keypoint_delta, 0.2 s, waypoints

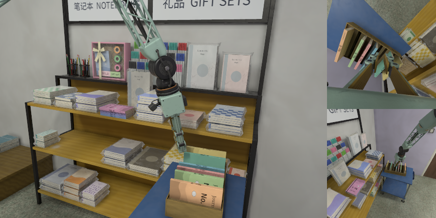R 86 389 888, 26 96 12, -17 -7 98, 21. Base. Camera 590, 1 26 97, 100 -4 0

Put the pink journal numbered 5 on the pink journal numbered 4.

R589503445432508474464512473 B500500499
